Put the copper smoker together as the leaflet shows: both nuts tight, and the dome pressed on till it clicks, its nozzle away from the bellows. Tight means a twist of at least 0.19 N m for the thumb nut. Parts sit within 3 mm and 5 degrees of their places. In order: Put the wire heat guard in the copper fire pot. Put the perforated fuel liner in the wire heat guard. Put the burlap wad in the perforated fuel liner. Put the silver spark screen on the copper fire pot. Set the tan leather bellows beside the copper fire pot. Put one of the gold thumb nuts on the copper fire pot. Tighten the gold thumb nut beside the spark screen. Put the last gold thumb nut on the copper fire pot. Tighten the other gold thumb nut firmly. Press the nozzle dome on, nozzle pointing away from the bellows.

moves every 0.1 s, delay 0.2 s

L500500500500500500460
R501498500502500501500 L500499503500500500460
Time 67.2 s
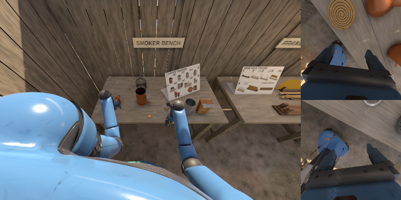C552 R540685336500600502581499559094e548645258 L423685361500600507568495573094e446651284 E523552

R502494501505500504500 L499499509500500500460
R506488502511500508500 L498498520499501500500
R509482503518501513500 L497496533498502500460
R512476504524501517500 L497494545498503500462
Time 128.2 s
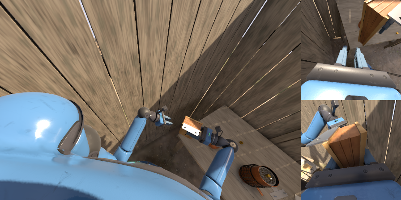C553 R561658313414511550551509586058e557653225 L534663327576564508511500401026e451654258 E523552

hold
hold
hold
E495500
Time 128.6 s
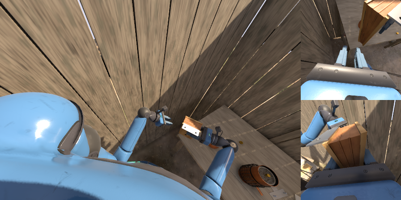C552 R560658313414511550551509586058e556653225 L533663327576565509511500401026e450654258 E523552

E475500
E444500
E411500
E386500
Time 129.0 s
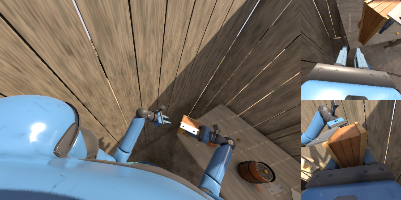C552 R552658319410511542543509590058e557653231 L524663330575564516521500402026e448654253 E517552

E375500
E380500
E401500
E434500
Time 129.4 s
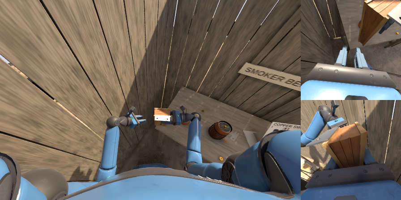C552 R502658334401511492493509599058e549653259 L472663330558564550566500425026e443654226 E488552

hold
hold
hold
hold
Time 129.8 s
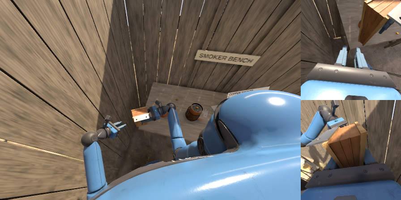C552 R479658332405511470471509595058e541653270 L450663322545565562581500441026e445654214 E475552

hold
hold
R502498505500501500500
R505495512500502500500
R511486517500506500500
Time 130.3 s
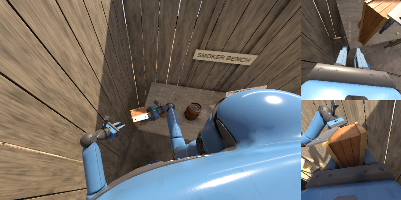C552 R478658333405511471471509595058e541653271 L450663322545564562581500442026e445654214 E475552

R517477519500511500500
R521470517500514500500
R524465513500516501500
R525463510500516501500
